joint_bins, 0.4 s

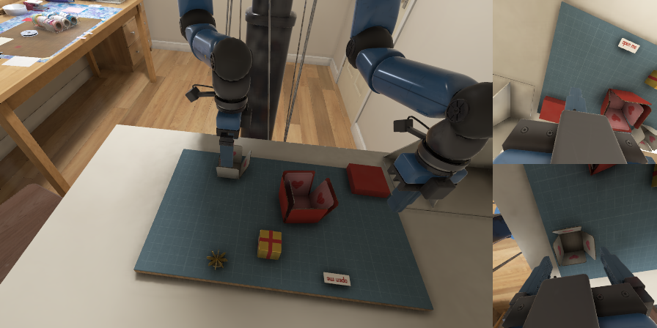R joints -26 1 104 0 -104 -65, 402 -57 111, 1 0 -100, 100 2 1, 94. L joints 11 18 87 0 -105 -1, 534 305 141, 0 0 -100, 17 -98 0, 0. Torso joints 788. Base. Camera 849 10 537, -68 -3 -73, -12 99 6

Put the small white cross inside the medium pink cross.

128 128 127 128 130 128 255 128 128 128 128 128 128 0 128 128 128 128
